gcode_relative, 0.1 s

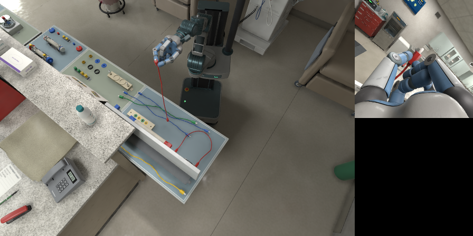R 581 -227 1509, 90 -43 6, -43 -90 2, 4, tips 0 -17 163, -17 0 125, 0 6 153, 23 0 95. Base. Camera 1176 -28 2247, -40 -9 -91, -15 99 -3

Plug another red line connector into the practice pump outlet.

G91 G1 X2.9 Y-4.5 Z0.6 A0.3 B-0.6 C0.5 S0.3
